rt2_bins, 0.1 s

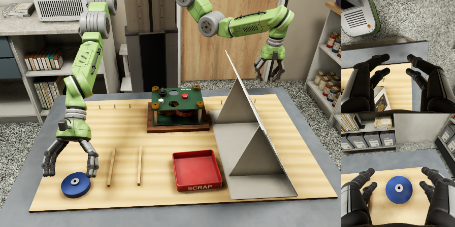R 788 -307 86, 75 -14 -65, -18 -98 1, 104, tips 18 -60 147, 18 60 147, -18 60 147, -18 -60 147. L 362 457 79, 0 -1 -100, 23 97 -1, 38, tips 18 27 147, 18 -27 147, -18 -27 147, -18 27 147. Base. Camera 1345 -89 698, -78 10 -61, 14 99 -2

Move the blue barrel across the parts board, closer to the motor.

0 128 128 120 128 128 128 83 128 135 128 128 118 128 128 118 128 128 138 128 128 128 128 128 128 128 178 128 128 128 128 128 128 128 128 128 128 128 128 128 128 128
